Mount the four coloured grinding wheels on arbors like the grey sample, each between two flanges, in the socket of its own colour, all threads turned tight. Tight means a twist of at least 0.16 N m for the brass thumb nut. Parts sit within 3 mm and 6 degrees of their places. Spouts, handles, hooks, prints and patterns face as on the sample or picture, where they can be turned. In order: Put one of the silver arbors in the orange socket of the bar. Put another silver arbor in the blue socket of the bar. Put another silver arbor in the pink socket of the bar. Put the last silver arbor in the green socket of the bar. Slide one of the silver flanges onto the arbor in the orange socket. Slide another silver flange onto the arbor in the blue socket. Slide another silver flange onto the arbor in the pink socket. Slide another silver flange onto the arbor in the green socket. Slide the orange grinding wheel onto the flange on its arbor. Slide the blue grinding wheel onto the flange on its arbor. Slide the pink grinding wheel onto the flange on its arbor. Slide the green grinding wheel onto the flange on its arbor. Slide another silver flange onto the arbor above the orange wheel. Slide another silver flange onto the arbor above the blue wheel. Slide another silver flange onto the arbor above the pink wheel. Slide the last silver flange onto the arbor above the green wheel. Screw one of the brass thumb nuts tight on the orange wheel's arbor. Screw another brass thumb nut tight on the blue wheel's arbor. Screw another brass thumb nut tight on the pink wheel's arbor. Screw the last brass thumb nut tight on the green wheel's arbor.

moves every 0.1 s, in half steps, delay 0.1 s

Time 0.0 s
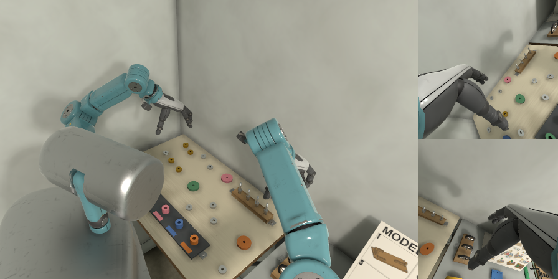C536 R554632387500600500590500543096t515488623i521606624m504606625e540608307 L474641467500600500410500457096t515512623i521394624m504394625e393634468

hold
R500496500 L500496500
R498484499e501502507 L498486499e495482497
R496470498e499498511 L498472499e488462494
R496458498501500498500e495488511 L496458498501500498500e481438488
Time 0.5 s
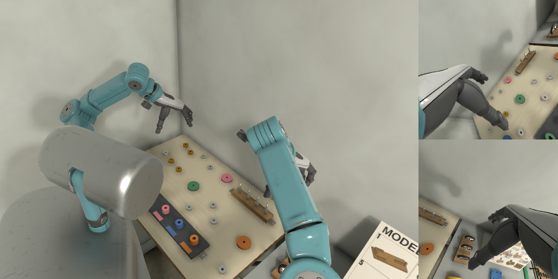C536 R553629387500600500590500543096t515488623i521606624m504606625e540608308 L474638467500600500410500457096t515512623i521394624m504394625e392629468

R498452499e490480511 L496450498e475420483
R500446500e487474512 L498446499e474414480
R498456499e489476508 L500456500e483428485
R500464500e490476506 L502464501e488442489
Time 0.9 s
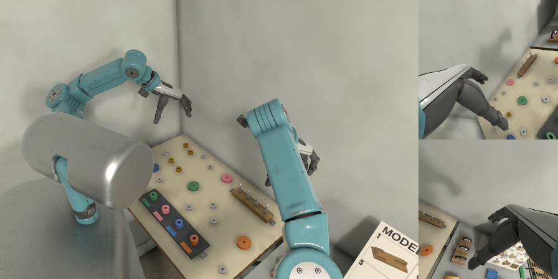C536 R553618386501600500590499543096t515488623i521606624m504606625e538603310 L474628466500600500410501457096t515512623i521394624m504394625e387613464

R500466500e491474504 L502466501e488446492
R500458500e488468505 L500458500e486436488
R500460500e488468505 L500458500e488436489
R500458500e488468505 L500456500e490434488
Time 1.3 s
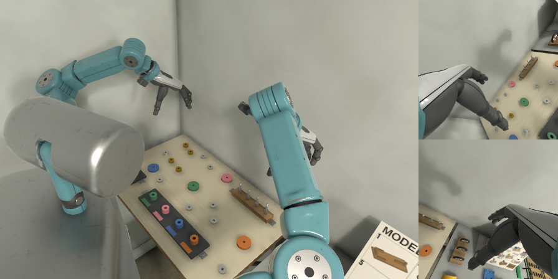C536 R553610386501600500590499543096t515488623i521606624m504606625e536597311 L474620466501600500410501457096t515512623i521394624m504394625e385600462

R502458501e487468507 L502458501e490436488
R502462501e490470506 L502462501e491442491
R502460501e490470506 L500460500e493442492
R502458501e489468508 L500456500e494438490
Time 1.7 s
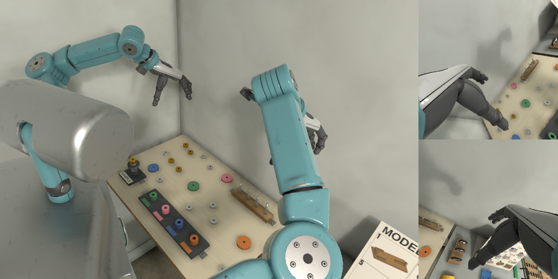C536 R553602386501600500590499543096t515488623i521606624m504606625e533590312 L474611467501600500410501457096t515512623i521394624m504394625e383587460

R500460500e489470508 L502458501e496440491
R502464501e491476509 L502464501e496446494
R502470501e491480509 L502470501500500500500e497450496
R502482501499500502500e493492510 L502480501e501464498
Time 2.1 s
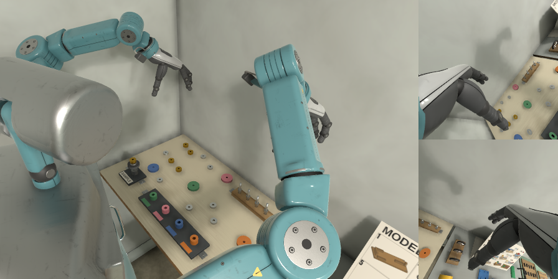C536 R553594386501600500590499543096t515488623i521606624m504606625e531585314 L474603467500600500410500457096t515512623i521394624m504394625e382575458

Re496504507 L502494501
R502502501
hold
hold
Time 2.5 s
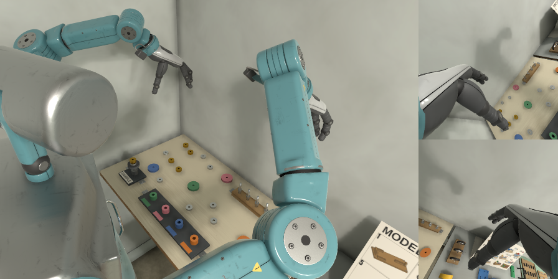C536 R554594387500600500590500543096t515488623i521606624m504606625e531586315 L475603467500600500410500457096t515512623i521394624m504394625e382573458

hold
hold
B498502493
B494508478
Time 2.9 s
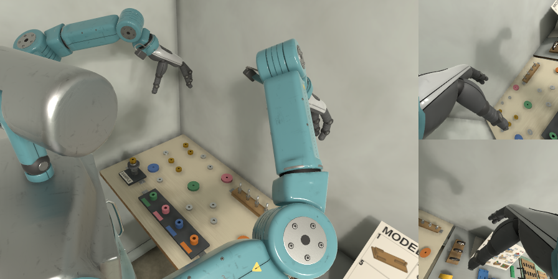C536 R554593386500600500590500543096t515488623i521606624m504606625e530586315 L475602467500600500409500457096t515512623i521394624m504394625e382573459

B490515460
B487520448
B486522443
B487520446
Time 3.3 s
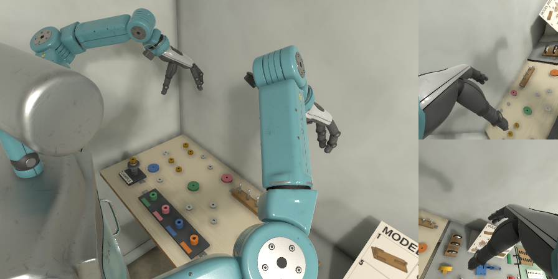C536 R552593372500600500596500529096t515488623i521606624m504606625e519586305 L486602463500600500404500471096t515512623i521394624m504394625e393573468

B489516457
B494509475
hold
hold
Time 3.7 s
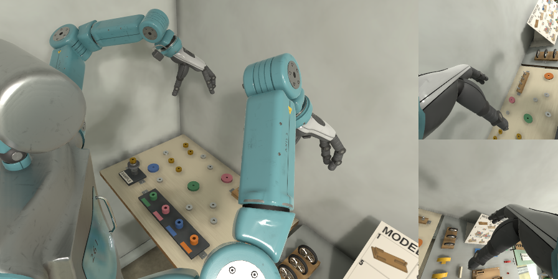C536 R550593364500600500598500521096t515488623i521606624m504606625e511586300 L492602460501600500402501479096t515512623i521394624m504394625e400573474

hold
hold
hold
hold
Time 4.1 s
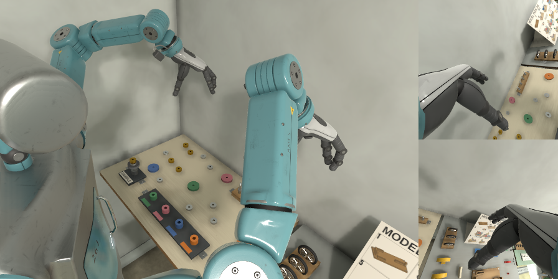C536 R550593364500600500598500521096t515488623i521606624m504606625e511586300 L492602460501600500402501479096t515512623i521394624m504394625e400573473

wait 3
Li501500500m501500500
Li502500500
Li502500500m502500500
hold
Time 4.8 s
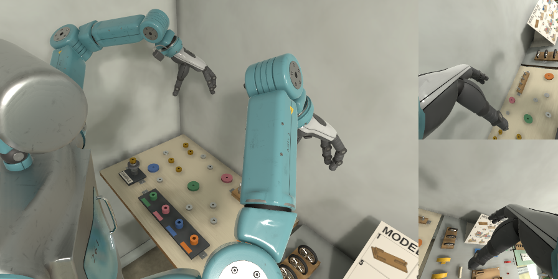C536 R550593364500600500598500521096t515488623i521606624m504606625e511586300 L492602460501600500402501479096t515512623i523395624m506394625e400573474

hold
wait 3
Le507518508
Le517536515
Le519542516
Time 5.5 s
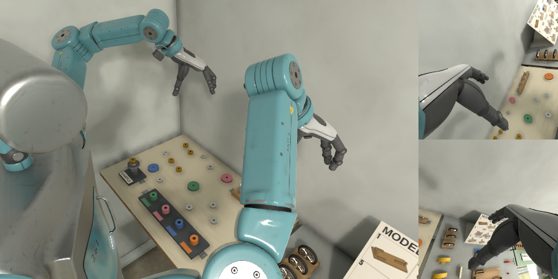C536 R550593364500600500598500521096t515488623i521606624m504606625e511585300 L492602460501600500402501479096t515512623i523394624m506394625e402577475

Le519536512
Le518530509
Le514524507
Le512522506
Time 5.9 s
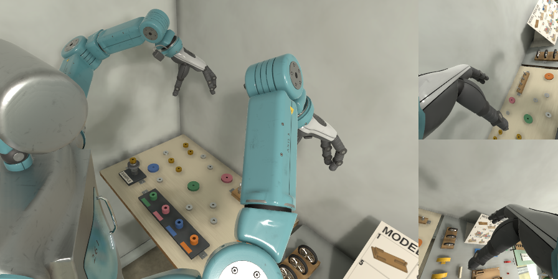C536 R550593364500600500598500521096t515488623i521606624m504606625e511585300 L492602460501600500402501479096t515512623i523394624m506394625e405583477

hold
Le510512503
hold
Le512516504
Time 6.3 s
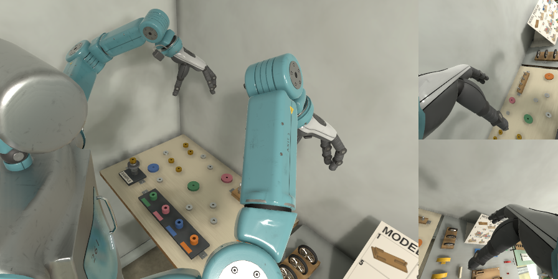C536 R550593364500600500598500521096t515488623i521606624m504606625e511586300 L492602460500600500402500479096t515512623i523394624m506394625e407586478

hold
Le507514504
hold
Le507510504
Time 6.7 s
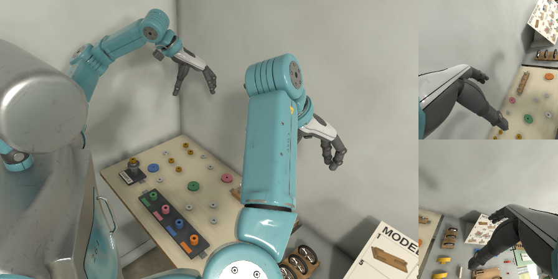C536 R550593364500600500598500521096t515488623i521606624m504606625e511586300 L492602460500600500402500479096t515512623i523394624m506394625e408589478

hold
Le507510504
hold
hold
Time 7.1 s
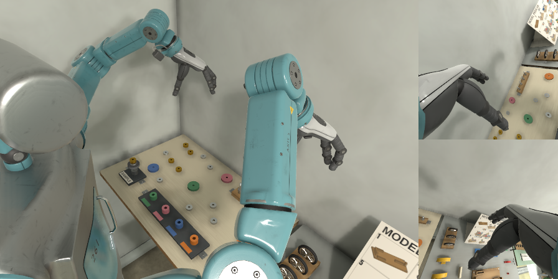C536 R550593364500600500598500521096t515488623i521606624m504606625e511586300 L492602460500600500402500479096t515512623i523394624m506394625e410591479

Le504504502
hold
hold
hold
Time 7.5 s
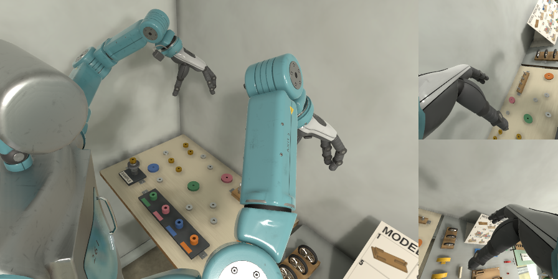C536 R550593364500600500598500521096t515488623i521606624m504606625e511586300 L492602460501600500402501479096t515512623i523394624m506394625e410591479

hold
L518514491t500497501i501507501m500504500
L540530483t500491501i501512501m500509500
L555548476500502500500t500489501i500514501m500512500e526486498
L562560476t500488500i500512500m500512500e529480497
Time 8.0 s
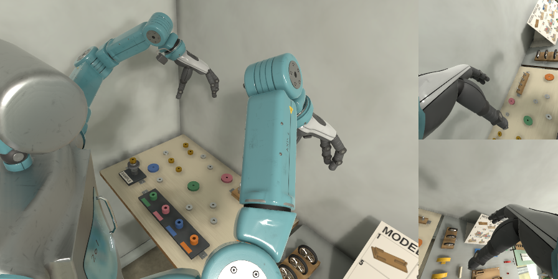C536 R550593364500600500598500521096t515488623i521606624m504606625e511586300 L497606458500600500402500479089t515506624i524404626m506400625e414590479

L563568474t500489500i500511500m500512500e534478495
L564572472t500488500i500511500m500512500e539474493
L563572474t500487500i500511500m500512500e546470490
L562572476t500488500i500512500m500512500e551474488
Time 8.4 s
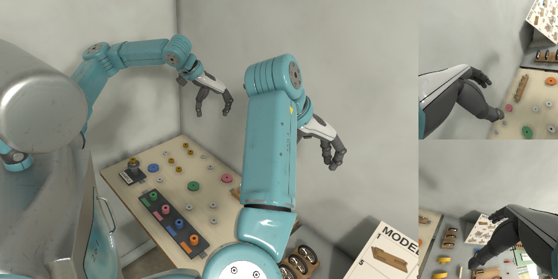C536 R550593364500600500598500521096t515488623i521606624m504606625e511585300 L510621452500600500402500480060t515492624i524419626m506415625e422584477

L562574476500502500500t500489500i500512500m500512500e557474484
L561574473t500490500i500506500m500512500e564478481
L561574473t500491500i500505500m500505500e566476476
L560576475t500497500m500504500e570472469
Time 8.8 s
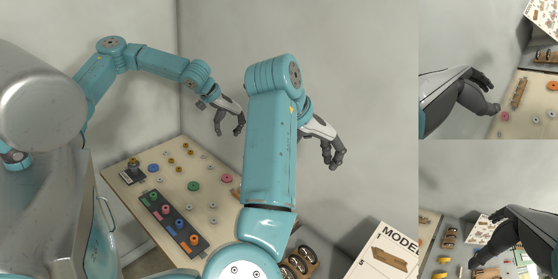C536 R550593364500600500598500521096t515488623i521606624m504606625e511585300 L523636447499600500402499481033t515478625i524430626m506430625e435579473

L559576476t500497500e576474461
L559574476t500497499i500503499m500503499e579492460
L559576476t500498500i500500499m500501500e579510460
L559578476i500499500e576530462
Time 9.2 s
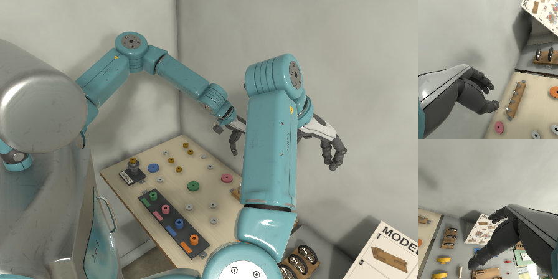C536 R550593364500600500598500521096t515488623i521606624m504606625e511585300 L535651442499600500402499481025t515474624i524434625m506433625e452577465

L559578476499502497500
L557578476e571536453
L547564479e562518449
L527536487
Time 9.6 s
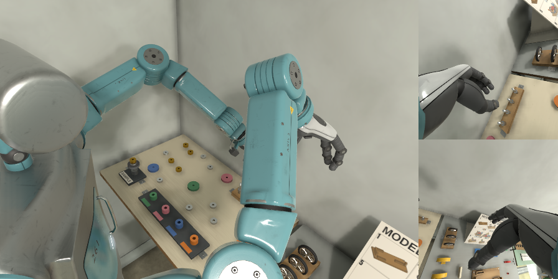C536 R550593364500600500598500521096t515488623i521606624m504606625e511585300 L547668437500600500402500482026t515474624i524432625m506433625e466583455

hold
hold
L499498502500500500500
hold
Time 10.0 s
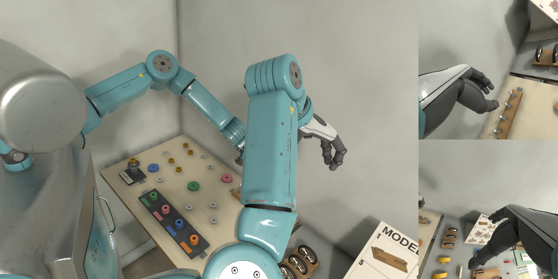C536 R550593364500600500598500521096t515488623i521606624m504606625e511586300 L549670436500600500402500482026t515474624i524432625m506433625e467583454

hold
hold
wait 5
L498502499
hold
